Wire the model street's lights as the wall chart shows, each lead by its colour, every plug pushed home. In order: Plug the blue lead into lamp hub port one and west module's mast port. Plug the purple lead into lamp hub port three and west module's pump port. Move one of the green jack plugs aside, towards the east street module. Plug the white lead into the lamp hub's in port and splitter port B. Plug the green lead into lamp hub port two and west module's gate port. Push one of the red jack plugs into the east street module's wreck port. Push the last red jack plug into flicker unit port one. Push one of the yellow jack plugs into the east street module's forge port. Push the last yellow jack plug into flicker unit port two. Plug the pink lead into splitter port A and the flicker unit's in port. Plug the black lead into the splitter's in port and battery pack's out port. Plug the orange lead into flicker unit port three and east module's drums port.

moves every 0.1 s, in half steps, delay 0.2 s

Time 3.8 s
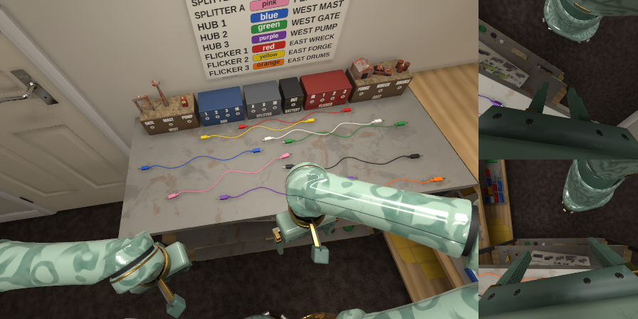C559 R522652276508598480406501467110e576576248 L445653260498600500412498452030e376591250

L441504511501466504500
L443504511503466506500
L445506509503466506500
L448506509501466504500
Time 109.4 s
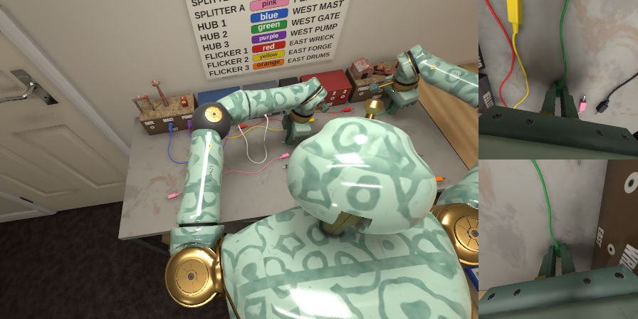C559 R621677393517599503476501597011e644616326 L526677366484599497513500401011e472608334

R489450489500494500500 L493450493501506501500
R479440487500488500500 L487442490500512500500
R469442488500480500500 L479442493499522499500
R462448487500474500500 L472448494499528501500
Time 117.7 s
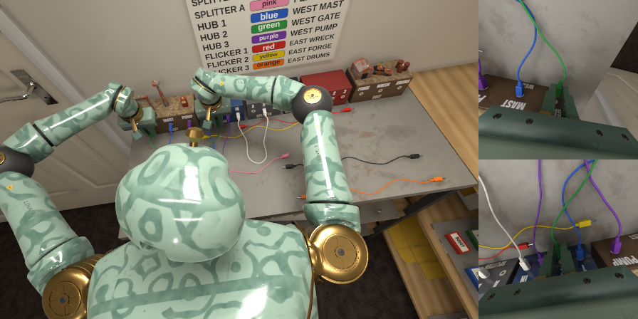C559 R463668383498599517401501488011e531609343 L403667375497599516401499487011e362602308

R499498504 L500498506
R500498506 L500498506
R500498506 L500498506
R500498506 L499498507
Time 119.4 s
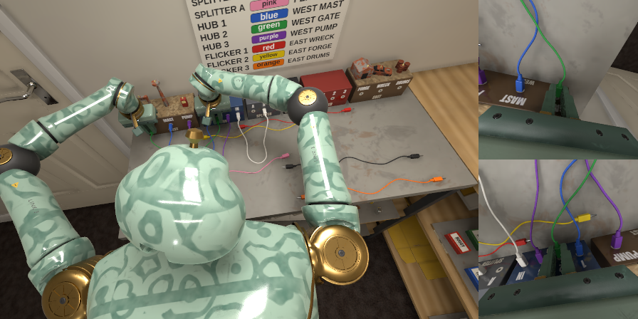C559 R463668386499599516401501488011e528609343 L402667378497599515401499487011e364603310

R499500510 L499498510
R499500510
L499498510
R500500508
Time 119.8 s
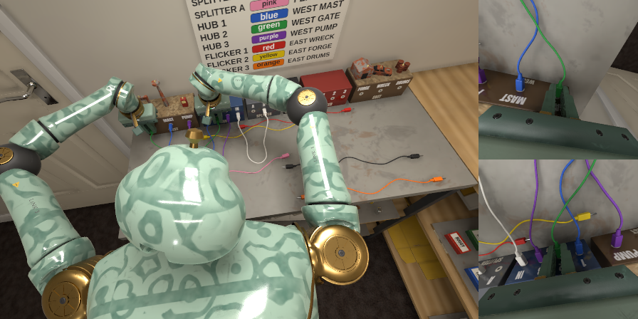C559 R463668387499599516401501488011e528609343 L402667379497599515401499487011e365603310

R499500510 L497498508
R499500510 L499498510
R500500511
hold
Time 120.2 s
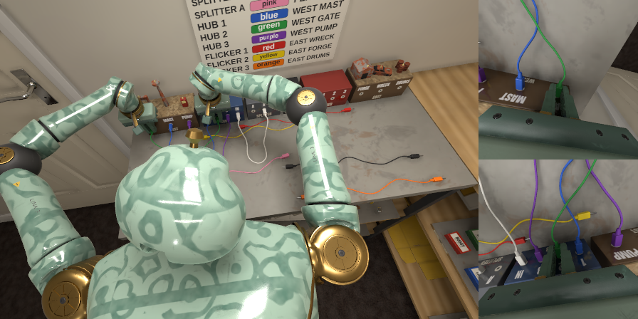C559 R463668387499599516401501488011e528609343 L402667379498599515401500487011e365603310

R498500513 L499498510
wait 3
R500500508 L499498507
R500500506 L499498504
L499498501
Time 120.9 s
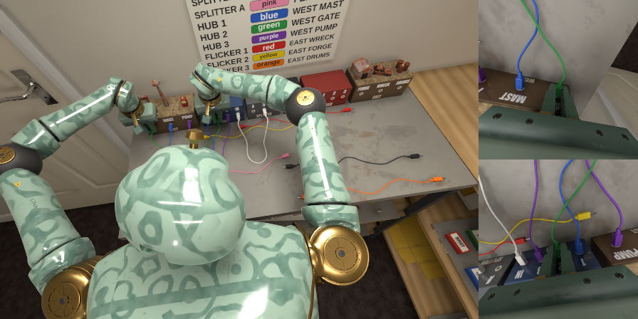C559 R463668387499599515401501488011e527609343 L402667379497599515401499487011e365603311

R500500503
L499498501
L500498500
R501500501
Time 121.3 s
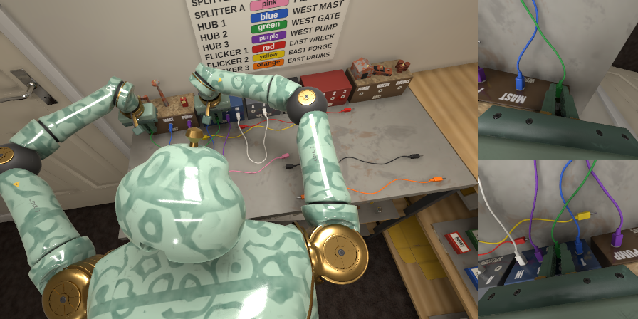C559 R463668387499599516401501488011e528609343 L402667379498599516401499488011e365603310

hold
R500500500
L500498497
hold
R501500499
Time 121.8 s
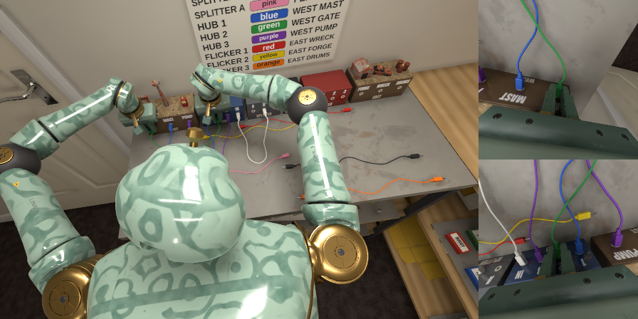C559 R463668387498599517401501488011e528609343 L402667379497599516401499487011e364603310

R501498499
hold
L499498499
hold
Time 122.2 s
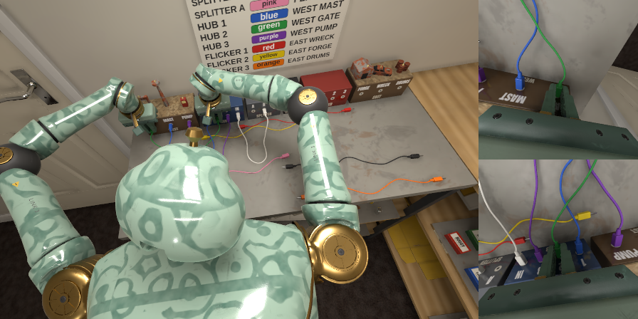C559 R463668387498599517401500487011e529609343 L402667379497599517401500487011e364603310

hold
hold
R500498497500500500514 L499498499500500500514
R500498497500500500511 L499498499500500500511
hold
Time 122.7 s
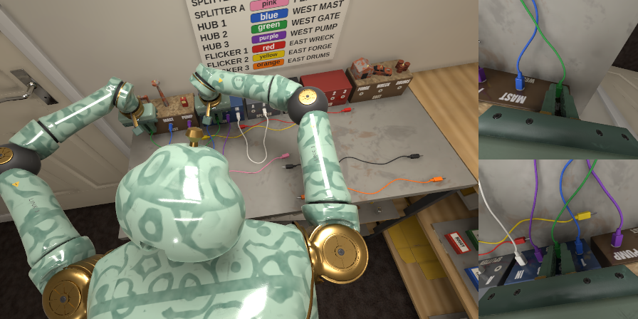C559 R463668387498599517401500487022e528609343 L402667379498599516401500488025e364603310

R500500500 L501498499
R501494499 L503492497
R500484494 L501484496
R500474489 L501474490
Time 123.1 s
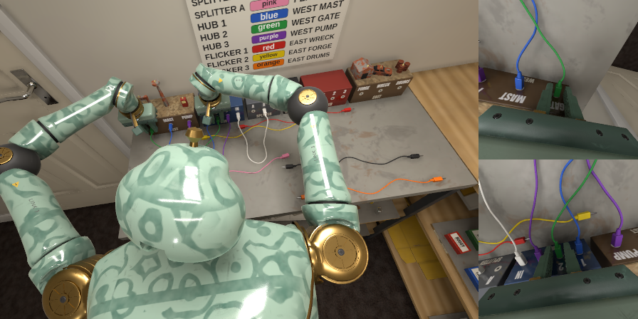C559 R463668387498599517401500487022e528609343 L402667379498599516401500488022e364603310

R502466482 L502466482
R503464475 L504462473
R503464466 L505464465
R505470462 L505470462
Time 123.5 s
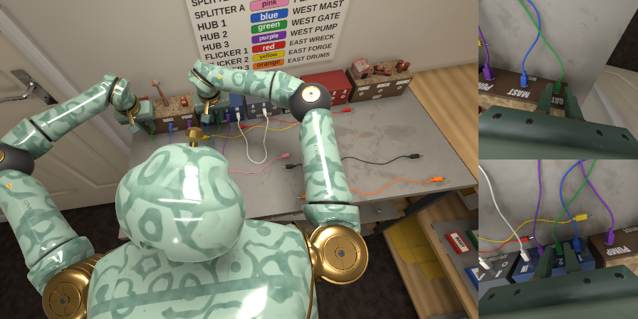C559 R463662384498599517401500487022e530606343 L402661377498599516401500488022e364600308

R506476463 L505478465
R504484470 L503484472
R503490480 L502490479
R500494486 L502494484
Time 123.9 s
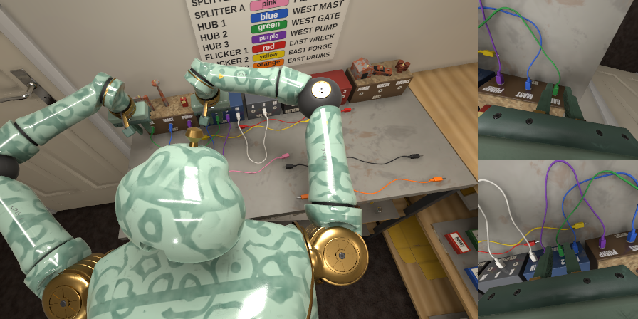C559 R464656377498599517401500487022e533601341 L404655369498599517401500488022e360597303

hold
hold
R501500499
hold
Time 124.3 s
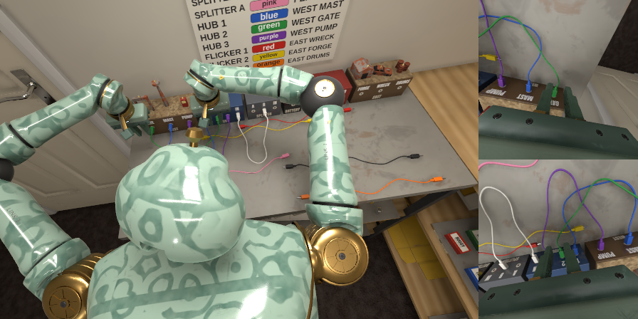C559 R464655374498599517401500487022e534600341 L404654367498599516401500488022e359596302

hold
B500498500
B500491500
B500481500
B500472500
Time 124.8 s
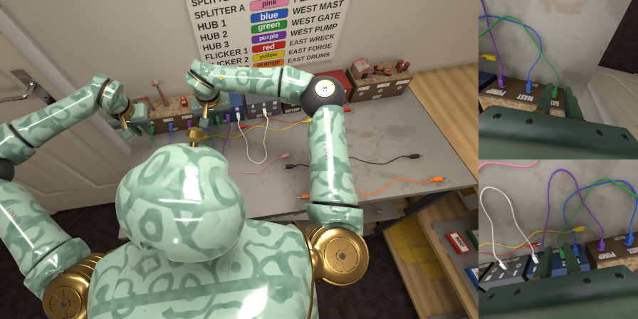C559 R465655374498599517401501487022e535600341 L404654367498599516401500488022e359596302

B500463500
B500455500
B500447500
B500442500
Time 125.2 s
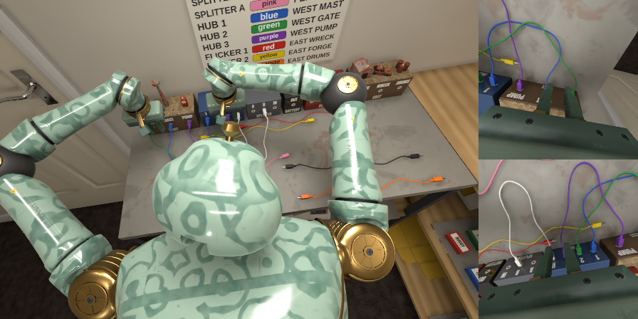C559 R481655376499599517401501487022e552600343 L420654369498599516401500488022e376596304

B501437500
B501433500
B500433500
B500431500
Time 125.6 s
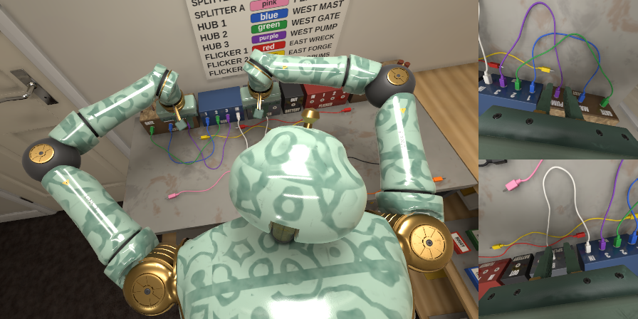C559 R505655380498599517401500487022e571600346 L444654372498599516401500488022e396596307

B500433499
B500436499
B500440500
B500446500
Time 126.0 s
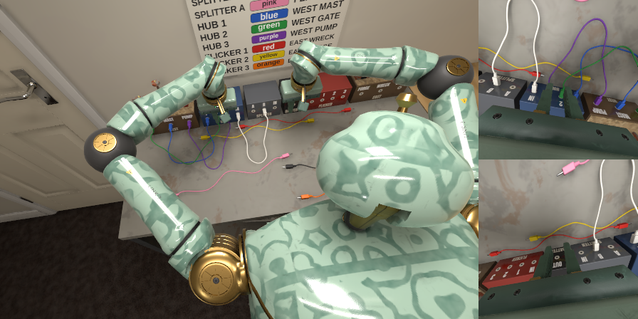C559 R534655383498599517401500488022e600600349 L473654376498599516401500488022e425596310

B500453500
B500461500
B500470500
B500480500
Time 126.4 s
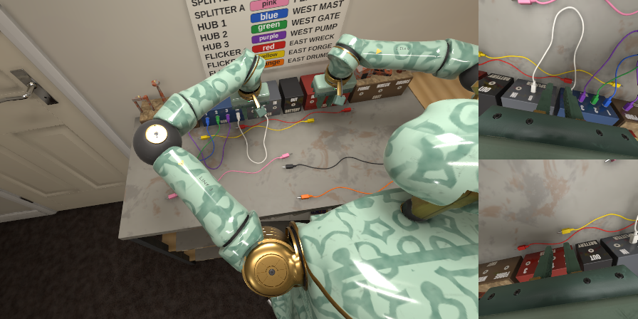C559 R558655387498599517401500488022e628600353 L498654379497599516401499488022e453596314

B500490500
hold
hold
hold
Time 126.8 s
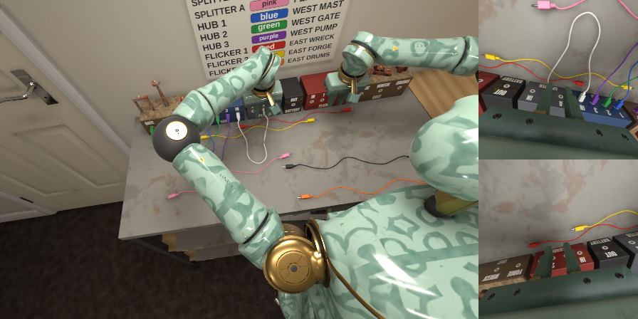C559 R564655387498599517401500488022e633600354 L503654380497599516401499488022e458596315

hold
R516496499
R530492502500502500500
R530494504500514503500
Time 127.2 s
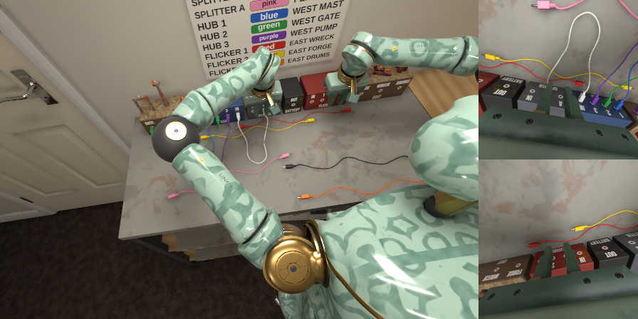C559 R564655387498599517401500487022e633600354 L503654380498599516401500488022e458596315

R523498506500524503500
R520500509500528503500
R518500507501532504500
R518502507501534504500
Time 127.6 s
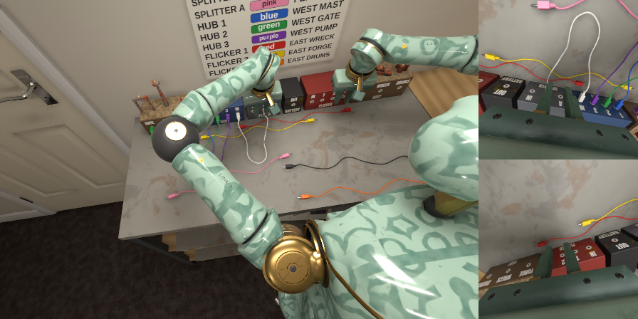C559 R569655389499599517400499500022e638600353 L503654380498599516401500488022e458596315

R517502506501532504500
R514504506501532504500
R514504506501532504500
R514504506500532506500
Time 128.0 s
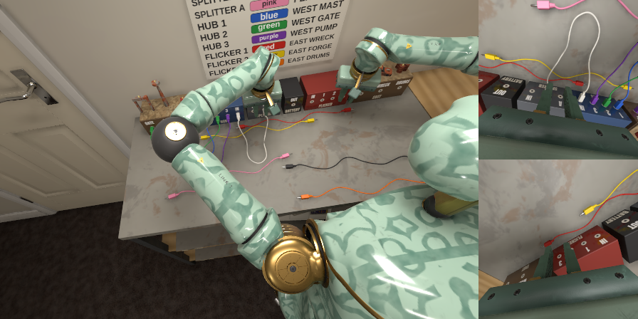C559 R574655391500598518404495527022e642601353 L503654380498599516401500488022e458596315

R511502506500532506500
R511502506501534504500
R510504504501532504500
R510506504501532504500
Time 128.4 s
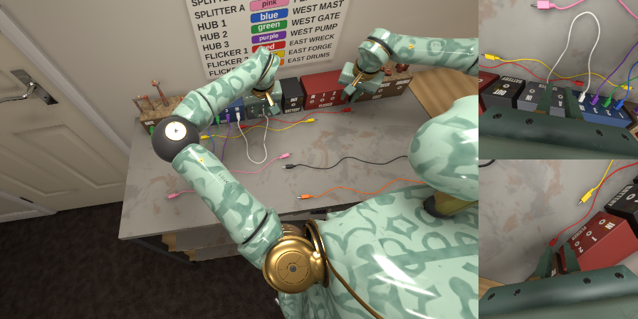C559 R576656392501598518414491550022e643603353 L503654380498599516401500488022e458596315

R510506504501532504500
R510506504501532504500
R508508503500532503500
R508508503500532503500
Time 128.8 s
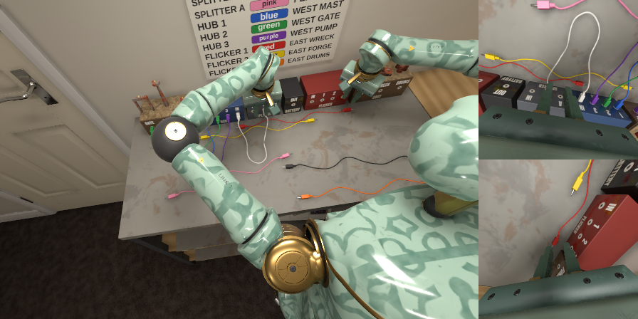C559 R578658393502598519427488567022e644604353 L503654380498599516401500488022e458596315

R507508504501532504500
R507508504503534506500
R508510503500532506500
R507512501500532506500
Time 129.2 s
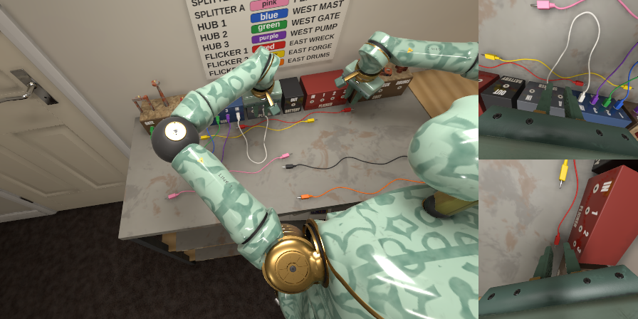C559 R580660395503598518446486583022e645605354 L503654380498599516401500488022e458596315

R506512503501532504500
R506516503501532504500
R507518501501532504500
R506520503500528503500
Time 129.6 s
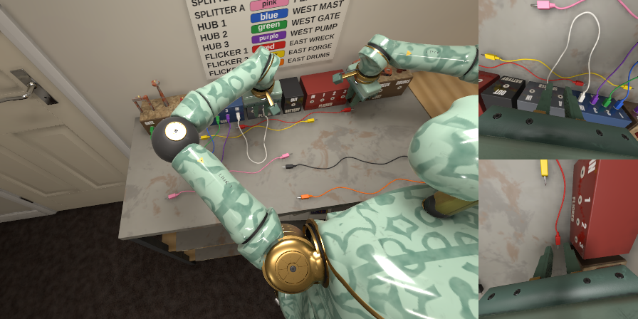C559 R582663395504598518469484594022e645608354 L503654380498599516401500488022e458596315

R504522501500520503500
R503524503501510501500e501524504
R503522503
R501514501
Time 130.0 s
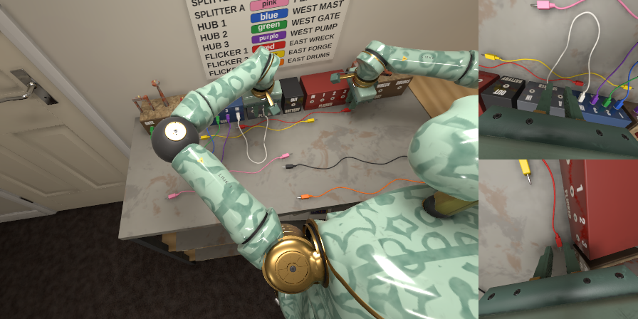C559 R583668396505598517488483598022e646613355 L503654380498599516401500488022e458596315

R501504499500500500500
hold
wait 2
R500502500
R499504501
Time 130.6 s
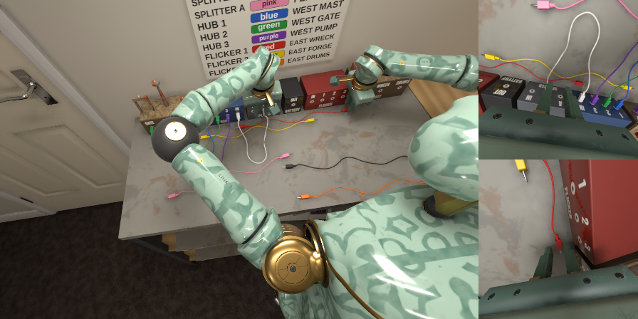C559 R583670397505598517488483598022e646614355 L503654380498599516401500488022e458596315

R499508501
R500510500
R500510500
R500510500
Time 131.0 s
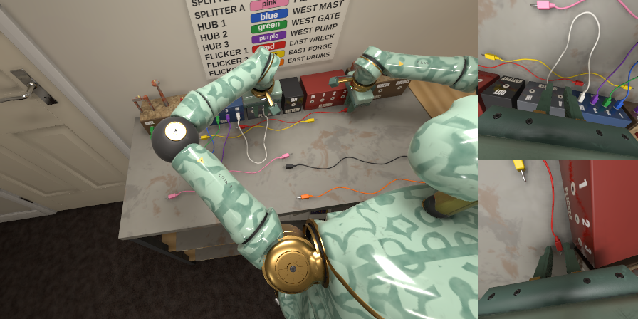C559 R583672397505598517488484598022e646615356 L503654380498599516401500488022e458596315

R500510500
R500508500
R499508501
R500508503
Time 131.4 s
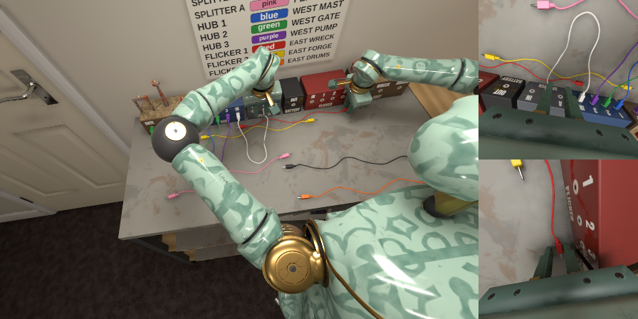C559 R583675397505598517488483598022e645617356 L503654380498599516401500488022e458596315

R501508501
hold
hold
hold
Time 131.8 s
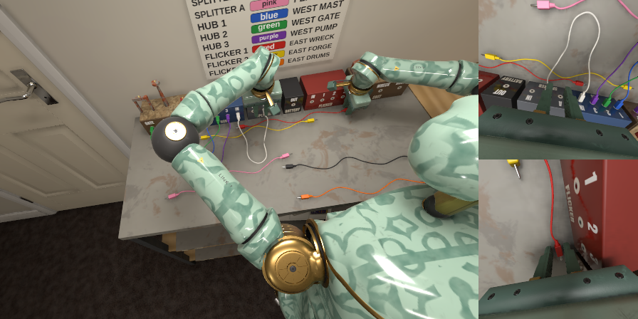C559 R583677398505598517488484598022e645618356 L503654380498599516401500488022e458596315

R500498500500500500478
hold
R500500497
hold
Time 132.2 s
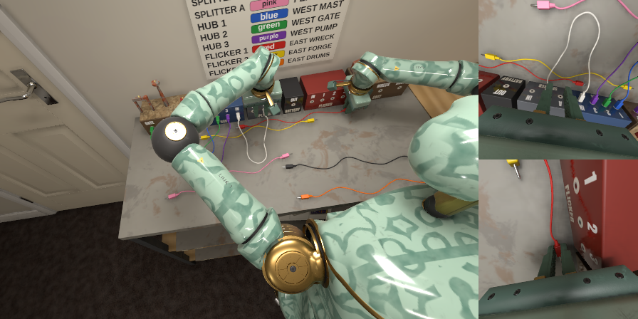C559 R583676398505598517488484598011e645618356 L503654380498599516401500488022e458596315

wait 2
R503492497
R507484496
R517476497
R530476496
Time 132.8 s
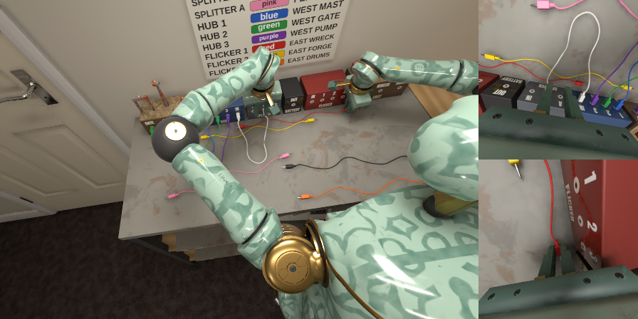C559 R584675398505598517488483598011e646617356 L503654380498599516401500488022e458596315

R540480497499496499500
R542484500499490499500
R540490500499478499500
R534492500497470497500
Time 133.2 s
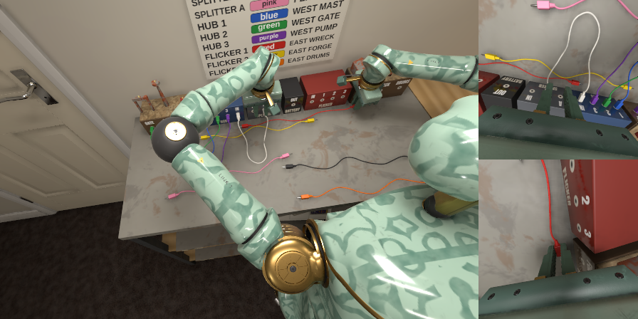C559 R590671397505598517485484598011e651615354 L503654380498599516401500488022e458596315

R531492500496468496500
R528494500499468496500
R525494500497468497500
R525494500497468497500
